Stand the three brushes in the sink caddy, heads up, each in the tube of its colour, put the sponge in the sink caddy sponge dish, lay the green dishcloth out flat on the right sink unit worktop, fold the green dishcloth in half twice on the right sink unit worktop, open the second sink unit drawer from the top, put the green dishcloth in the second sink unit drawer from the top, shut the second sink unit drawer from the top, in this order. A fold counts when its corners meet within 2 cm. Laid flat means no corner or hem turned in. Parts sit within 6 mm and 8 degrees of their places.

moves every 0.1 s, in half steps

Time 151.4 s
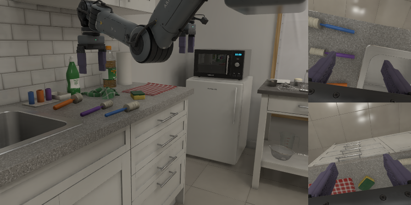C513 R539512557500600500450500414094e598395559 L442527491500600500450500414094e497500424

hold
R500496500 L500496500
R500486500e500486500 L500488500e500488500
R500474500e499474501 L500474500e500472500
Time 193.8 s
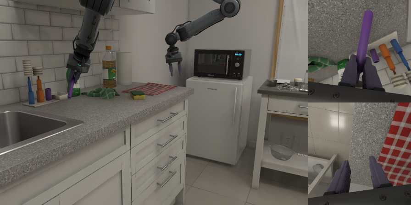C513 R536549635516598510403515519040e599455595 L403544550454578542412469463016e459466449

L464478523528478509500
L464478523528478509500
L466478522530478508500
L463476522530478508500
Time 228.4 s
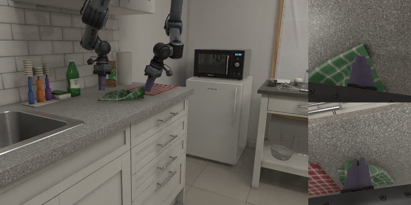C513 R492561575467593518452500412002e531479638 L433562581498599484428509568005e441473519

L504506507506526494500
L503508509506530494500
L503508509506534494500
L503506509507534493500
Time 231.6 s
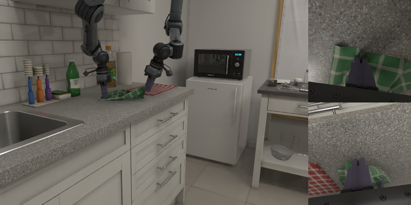C513 R492561575467593518452500412002e531479638 L435575589506600500505500600002e435468523

hold
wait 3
L503494492496498499500
L503478486492498497500
L500456477487498498500
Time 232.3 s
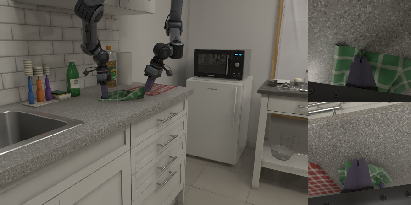C513 R492561575467593518452500412002e531479638 L436572587508600496504504600002e434468522

L496440467483500500500
L495442455480500500500
L495452449479500501500
L495472455482500501500
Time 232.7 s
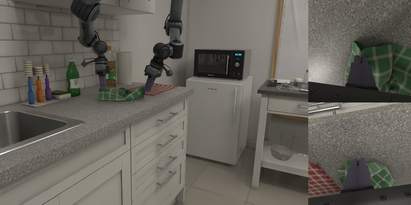C513 R492561575467593518452500412002e531479638 L435560578507598483504517598002e431467521

L495488466486500500500
hold
L500500494
hold
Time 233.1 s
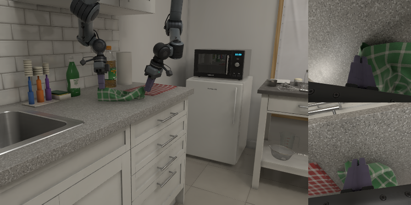C513 R492561575467593518452500412002e531479638 L434559574507597478504521598002e431466521

hold
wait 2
L500500506
L500500514
L501498527
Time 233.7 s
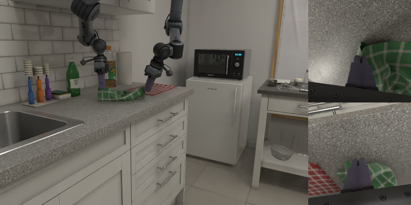C513 R492561575467593518452500412002e531479638 L434560576507597478504522598002e431466522

L504498535501500501500
L502504540
L502510540
L505514540501500501500
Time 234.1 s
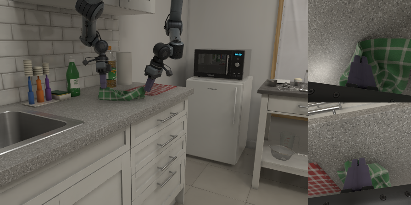C513 R492561575467593518452500412002e531479638 L435561585507598479504521598002e434464531

L505520537
L502524534503500500500
L502526534504500501500
L504528530507500502500
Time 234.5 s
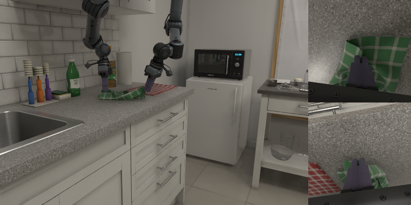C513 R492561575467593518452500412002e531479638 L436566593506598481504519598002e438462540

L505530528511500500500
L502528525513500499500
L502524523516500499500
L503518517514500500500
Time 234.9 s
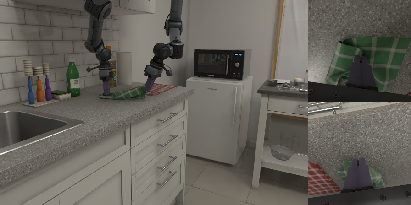C513 R492561575467593518452500412002e531479638 L436572598507599491504509600002e440462541

L501512507511500500500
L500506506
hold
hold
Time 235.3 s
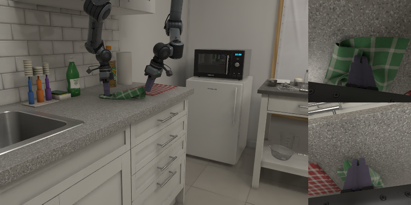C513 R492561575467593518452500412002e531479638 L436573599507600495504505600002e440464539

hold
hold
hold
L502492487501496499500
R503500500 L505482473503492500500
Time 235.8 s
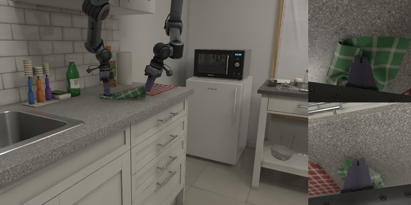C513 R492561575467593518452500412002e531479638 L437572597507600495502505600002e439464537

R504498499500498500500 L509470449503486500500
R508498500 L514458434504480499500
R510500499501498499500 L518458421504474499500
R513500496500496497500 L524464416504470499500
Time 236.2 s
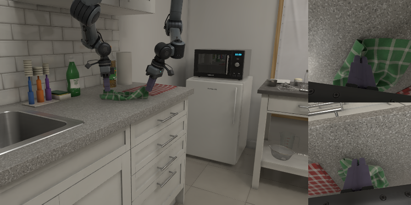C513 R494561574467593517454500411002e531479638 L440563582507600500485501599002e433470514

R517500495499494496500 L530474416503468500500e499512392
R520502495499492496500 L532484418501466499500
R521502493499492496500 L535490419500466500500
R523502492497492494500 L537494420500466500500
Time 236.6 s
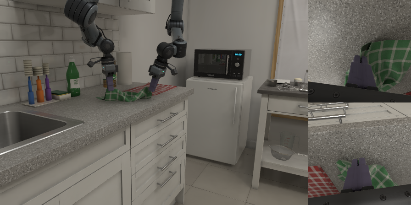C513 R498561573470594514459500409002e533479639 L448559564506600503461500592002e435472491

R524502490496492493500 L538496421499464499500
R524502490497490491500 L538496421499464499500
R528504489499490493500 L542498420500466500500
R533504485496490493500 L545500420500466500500
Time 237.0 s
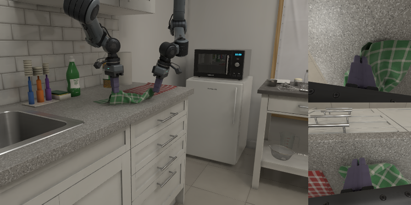C513 R504562570474596510466501406002e537478640 L456559546506600504438500578002e441471472

R537504481497488491500 L554500420499468499500
R540506481497488491500e514500500 L559502420497468497500
R546508475496486490500e518500499 L563504422499470496500
R550508474497486489500e523500495 L568506426499474496500
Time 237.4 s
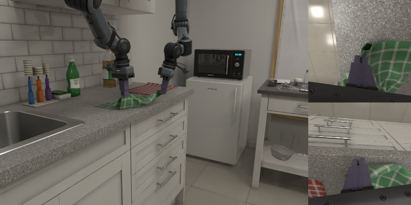C513 R514563566481598505475500403002e542478640 L470559529507600504421503561002e447465454

R550510474497488489500e521502490 L568512432497478497500
R546516475497488491500e521502488 L563518439496480496500
R539520479497492494500 L553524451497486494500
R530520482499496496500 L543528464497494494500
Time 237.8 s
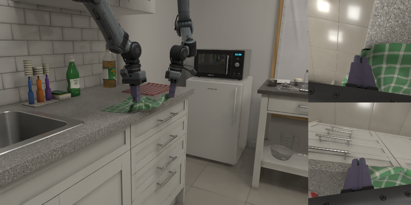C513 R523567560486599503482500402002e546479638 L483564516510599502414508551002e451460445

R520518489 L530526476497498494500
R511512495 L519516488
L507508496499500499500
R501502499
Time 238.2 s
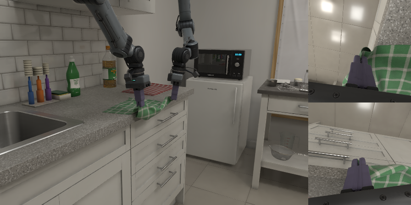C513 R525569559487599503482500402002e548479635 L487567514512599501414510550002e453461445

hold
hold
hold
hold
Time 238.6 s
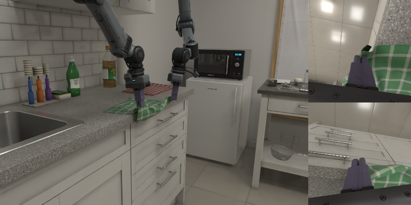C513 R526569559487599503482500402002e548479635 L486567514512599501414510550002e453461445

hold
hold
hold
hold
